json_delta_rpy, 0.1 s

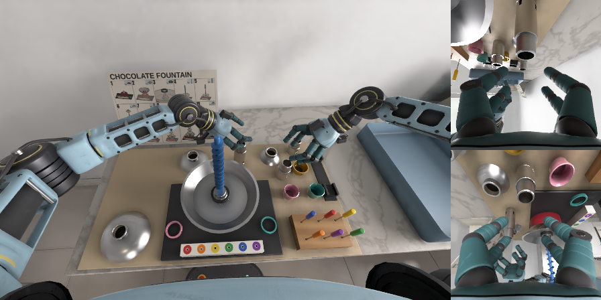R 454 -238 180, 0 58 -82, -100 0 0, 54, tips 19 -35 131, 19 35 131, -19 35 131, -19 -35 131. L 520 -74 189, 19 -71 -67, 97 26 0, 54, tips 19 35 131, 19 -35 131, -19 -35 131, -19 35 131. Base. Head -3 54. Camera 127 -5 646, 59 -3 -81, -5 -100 0

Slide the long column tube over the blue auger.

{"left": {"position": {"x": 0.1, "y": -0.9, "z": -3.8}}}
